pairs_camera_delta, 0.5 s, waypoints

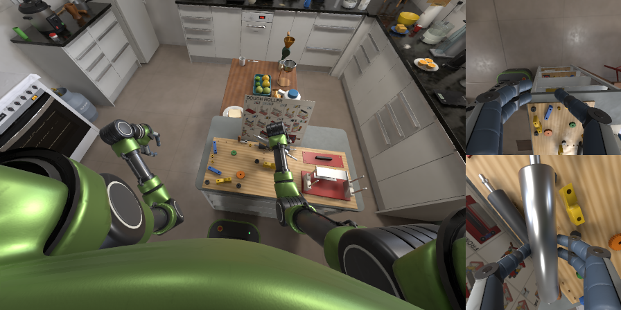R 235 -60 927, 0 45 89, -58 73 -37, 35, tips 0 -25 144, 12 26 146, -12 26 146. L -382 -33 769, 0 47 88, 27 -85 45, 35, tips 0 26 145, 12 -26 146, -12 -26 146. Base. Head 8 62. Camera 1825, 0 -47 -88

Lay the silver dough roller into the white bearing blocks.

R: position x=+114 y=-11 z=-47 rotation rx=-7.2 ry=+7.7 rz=+35.0 grip=-15 thumb thumb_x=+0 thumb_y=+33 thumb_z=-15 index index_x=+0 index_y=-30 index_z=-12 middle middle_x=+0 middle_y=-30 middle_z=-12 | L: position x=+1 y=+0 z=+0 grip=+1 thumb thumb_x=+0 thumb_y=+0 thumb_z=+0 index index_x=+0 index_y=+0 index_z=+0 middle middle_x=+0 middle_y=+0 middle_z=+0 | base forward=+0 left=+0 turn_left=+0.0
